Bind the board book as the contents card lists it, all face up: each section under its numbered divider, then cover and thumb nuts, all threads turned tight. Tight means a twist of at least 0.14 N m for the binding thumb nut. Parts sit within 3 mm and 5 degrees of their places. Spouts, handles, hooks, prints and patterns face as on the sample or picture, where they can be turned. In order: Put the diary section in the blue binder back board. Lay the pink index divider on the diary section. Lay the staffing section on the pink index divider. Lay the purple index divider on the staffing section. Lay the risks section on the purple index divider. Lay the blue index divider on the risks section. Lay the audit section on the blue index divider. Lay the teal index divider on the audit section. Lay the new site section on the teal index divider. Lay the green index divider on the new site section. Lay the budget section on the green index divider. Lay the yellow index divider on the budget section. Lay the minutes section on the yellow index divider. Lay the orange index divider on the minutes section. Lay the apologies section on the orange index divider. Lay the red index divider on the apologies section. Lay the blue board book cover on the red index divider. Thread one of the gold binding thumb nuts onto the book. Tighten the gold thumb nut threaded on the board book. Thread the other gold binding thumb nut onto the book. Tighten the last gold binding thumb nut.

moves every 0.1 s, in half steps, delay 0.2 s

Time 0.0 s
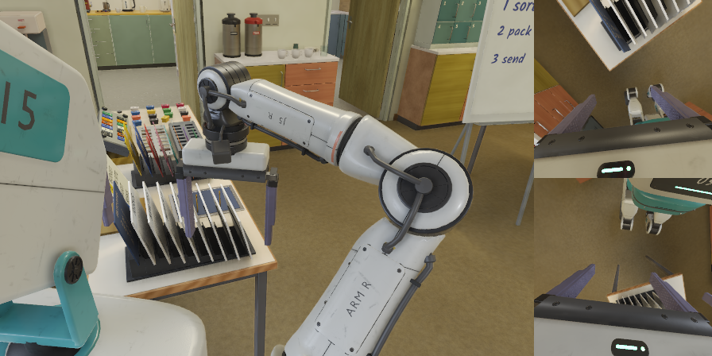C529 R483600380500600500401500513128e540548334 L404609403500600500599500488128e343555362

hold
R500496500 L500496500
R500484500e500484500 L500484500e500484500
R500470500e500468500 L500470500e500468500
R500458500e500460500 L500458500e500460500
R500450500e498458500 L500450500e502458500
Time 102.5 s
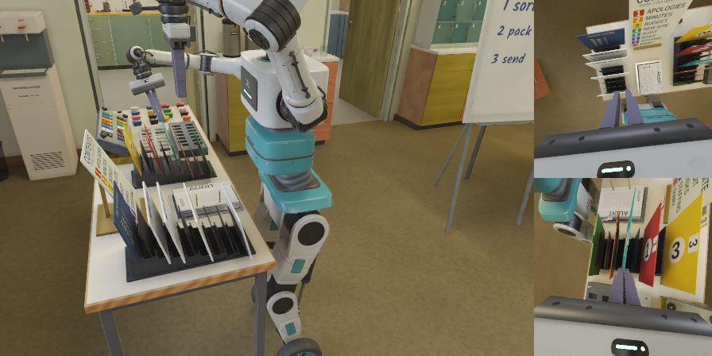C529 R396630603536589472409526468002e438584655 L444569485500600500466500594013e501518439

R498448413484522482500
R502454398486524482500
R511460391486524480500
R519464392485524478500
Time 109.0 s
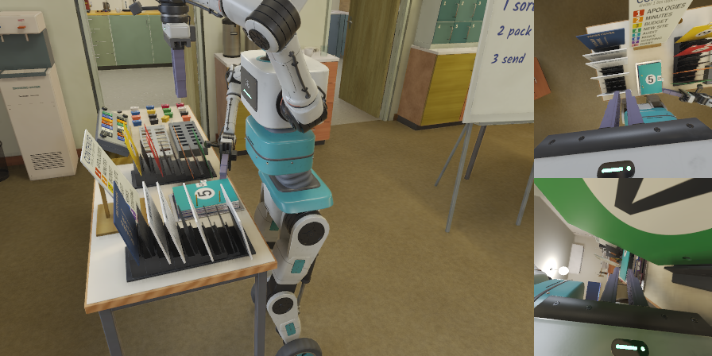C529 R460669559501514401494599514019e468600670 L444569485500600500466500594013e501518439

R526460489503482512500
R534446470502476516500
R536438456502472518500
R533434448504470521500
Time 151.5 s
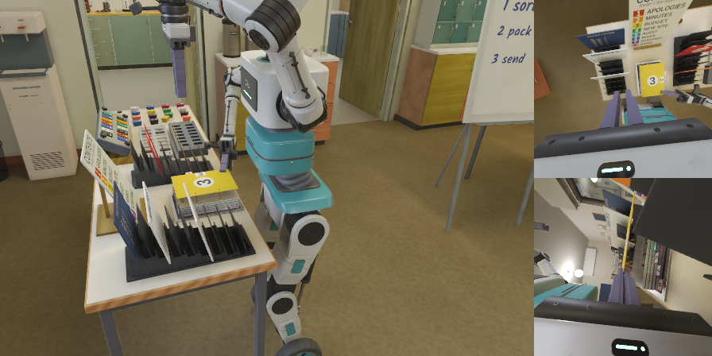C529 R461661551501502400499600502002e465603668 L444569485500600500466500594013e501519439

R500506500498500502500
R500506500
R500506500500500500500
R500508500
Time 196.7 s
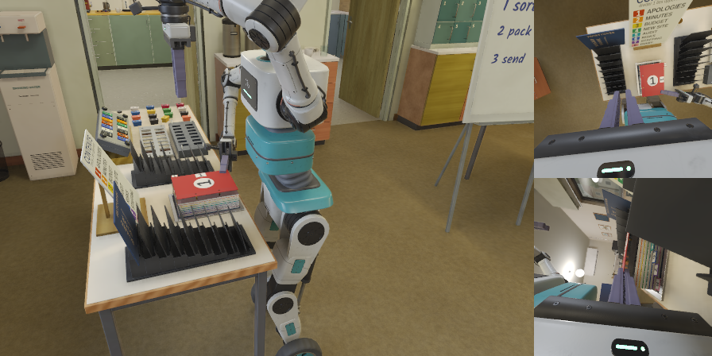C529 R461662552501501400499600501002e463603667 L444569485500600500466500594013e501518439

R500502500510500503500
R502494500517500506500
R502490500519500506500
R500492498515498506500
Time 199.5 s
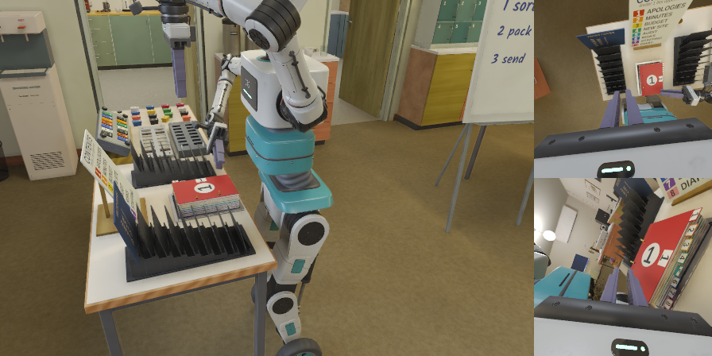C529 R460649545520526406463591517019e462590670 L444569485500600500466500594013e501518439

R463470443509478527500e427502455
R458472445509478525500e420488448
R459470443509478525500
R457470440509478527500
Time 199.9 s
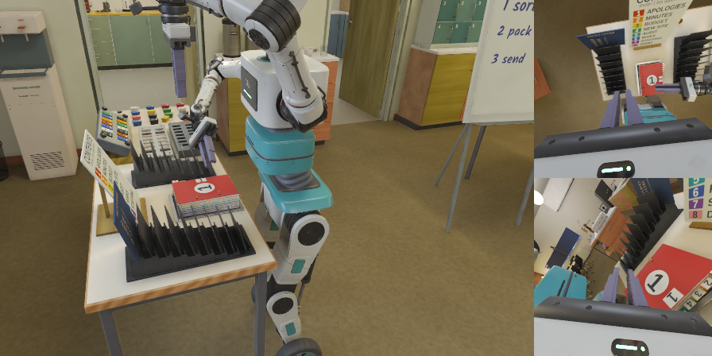C529 R452642532529537412442580514019e448592662 L444569485500600499466500594013e501518439

R457470442509478527500
R457470442509478527500
R457470442509478527500
R457470442509478527500
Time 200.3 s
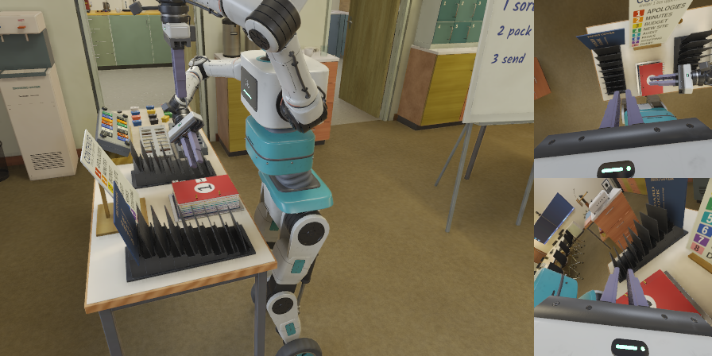C529 R443636519536550421425565508019e431587647 L444569485500600499466500594013e501518439

R457470442509478527500
R453472442509478527500
R447474441509478527500
R439474436509478527500
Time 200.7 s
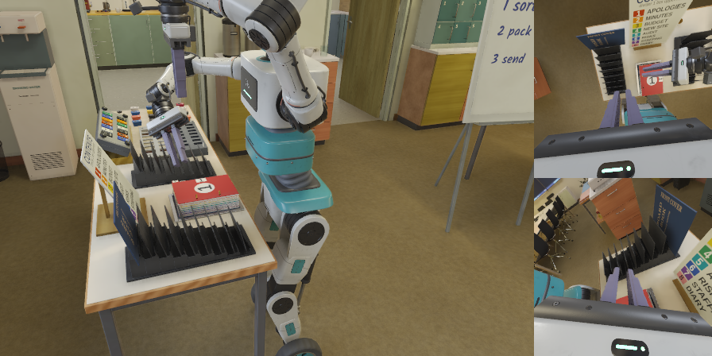C529 R434630508537561430414550499019e420580629 L444569485500600499466500594013e501518439

R434478432509478527500e485462393
R428482429507480525500
R424486428507482523500
R428490433508484521500
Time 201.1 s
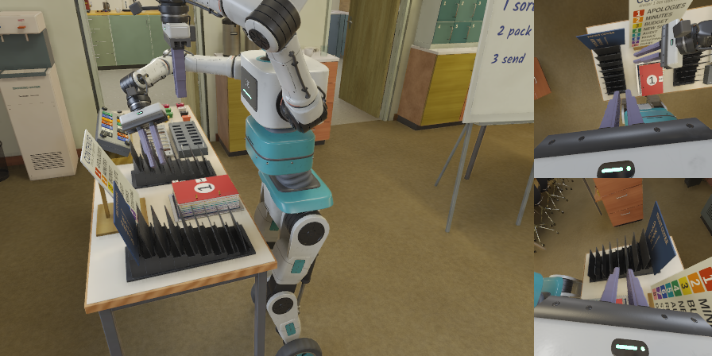C529 R421624493535573442407532485019e414573606 L444569485500600499466501594013e501518439

R433494440506484519500
R438496444506486517500
R449502456504490515500
R460506465503494512500
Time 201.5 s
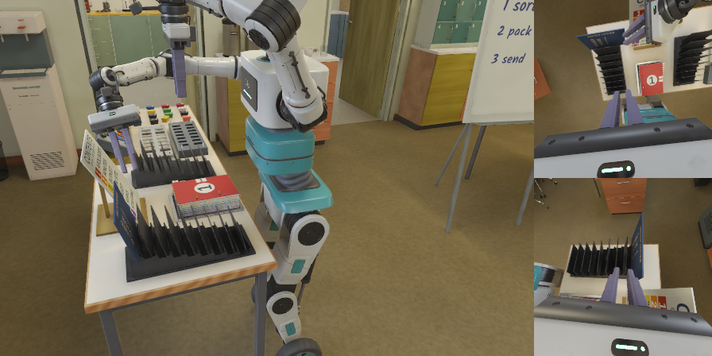C529 R404622477531582452406518471019e417570580 L444569485500600499466500594013e501518439

R469512474503496510500
R482524484501496506500
R497538494502498504500
R512544501
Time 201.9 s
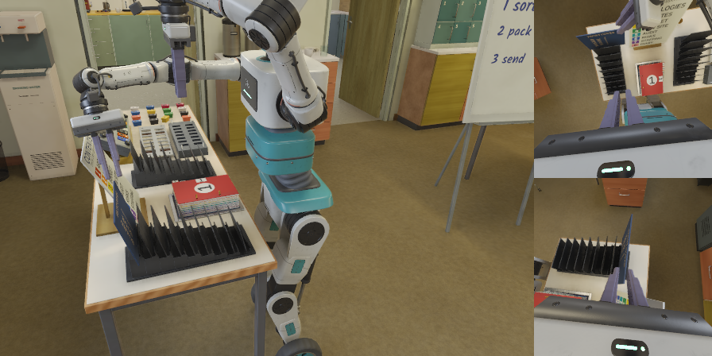C529 R397623470527586456407512466019e426570559 L444569485500600499466500594013e501518439

R521540509
R521528511
R515514506
R510506501
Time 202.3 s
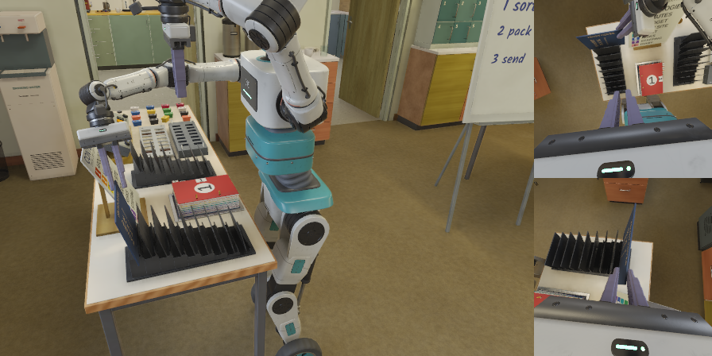C529 R400632471526586457407510466019e424574562 L444569485500600500466500594013e501518439

hold
R500500502
hold
R500500500500500500482
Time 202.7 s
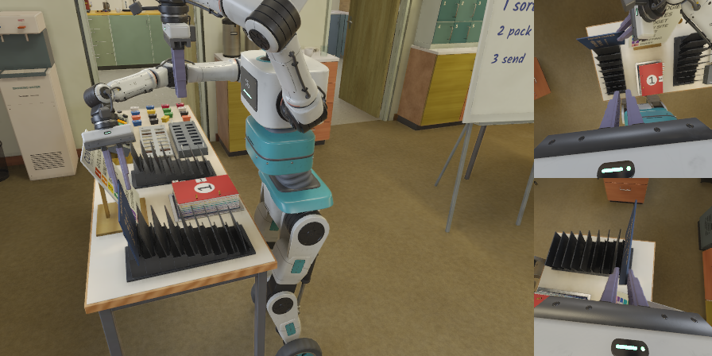C529 R401633471526586456407510466019e422574566 L444569485500600500466500594013e501518439

hold
hold
hold
hold
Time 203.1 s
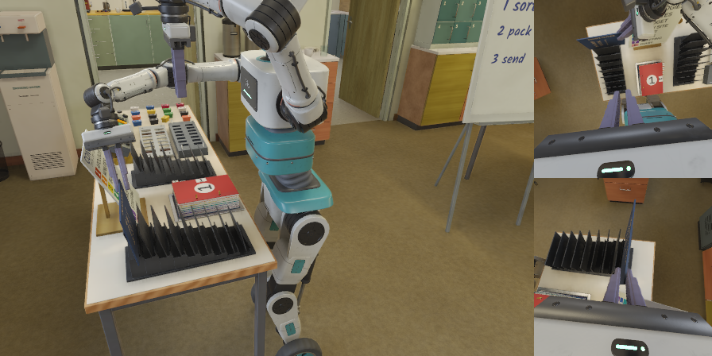C529 R401633471526586456407511466004e422574566 L444569485500600500466500594013e501518439

hold
R498494500
R494480497
R490460497498500500500
R488438497496502498500
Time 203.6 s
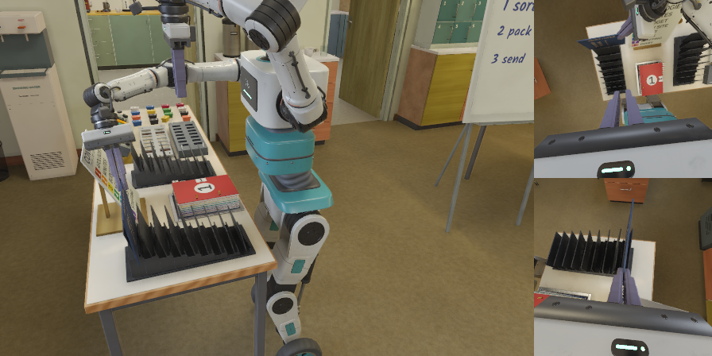C529 R401633471526586457407511466003e422574565 L444569485500600500466500594013e501518439

R486422500493508491500
R485418506486514482500
R488424513483518478500
R496436520481520476500
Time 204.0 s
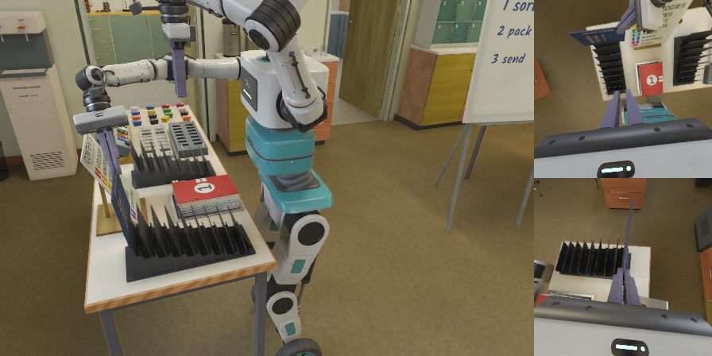C529 R399618471528583453406514469003e423569563 L444569485500600500466500594013e501518439

R507454525481522474500
R520476533483522472500
R533498542485522470500e475528608
R546518550487522470500
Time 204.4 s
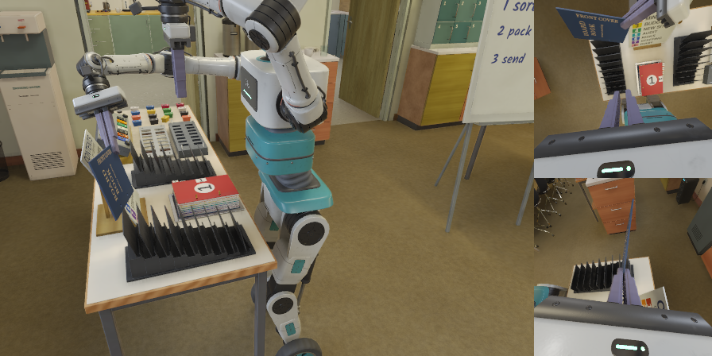C529 R399606476533570437406529482003e417569578 L444569485500600500466500594013e501519439

R556532555487520472500
R562538558489520473500
R562540558489520473500
R560538558489520473500
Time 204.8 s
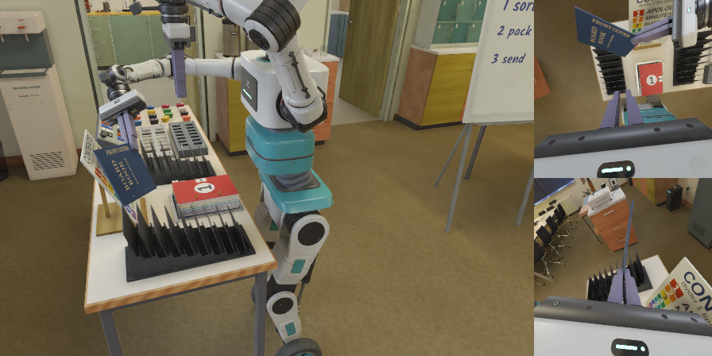C529 R409611487534555424412547495003e414577604 L444569485500600500466500594013e501519439

R558538557489520473500
R558538557487520472500
R556536557487520472500
R553536559489520473500
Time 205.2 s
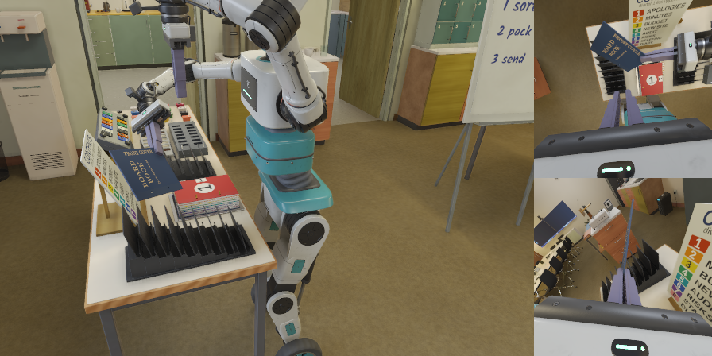C529 R420618498531544415422563504003e420586628 L444569485500600500466500594013e501519439

R553538559489520473500
R553538559489520473500
R551540559489520474500
R549542558489520474500e581528562
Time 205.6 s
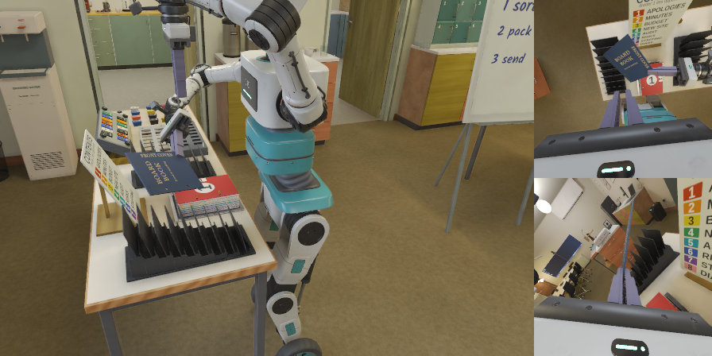C529 R433628513522528406441580510003e433596647 L444569485500600500466500594013e501519439

R549542560489520474500e582518554
R545542558489518474500e579512548
R544542556489518476500e574506539
R544542556489518474500e567500532
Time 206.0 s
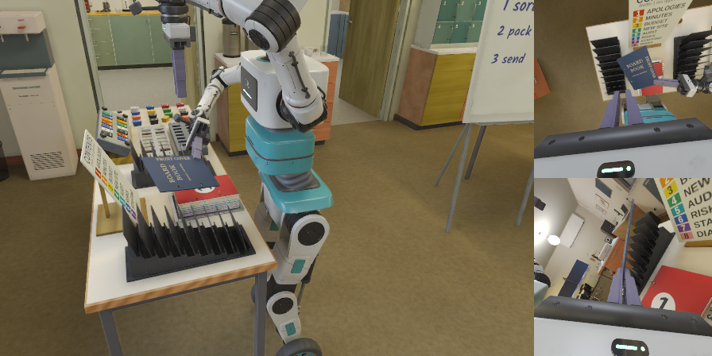C529 R444637527510517402460591511003e451602661 L444569485500600500466500594013e501519439

R545546558489520474500e557494527
R543550562489522474500
R541552561489522473500
R536552553491518477500
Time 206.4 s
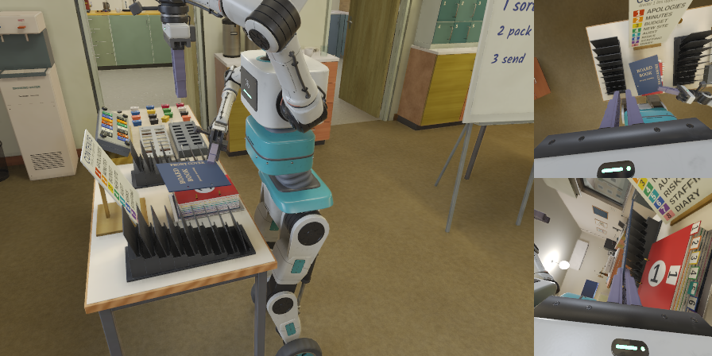C529 R454647540497507400480598508003e466602669 L444569485500600500466500594013e501518439

R529548542492514481500
R519536526495508487500
R511524511497504494500
R503514504
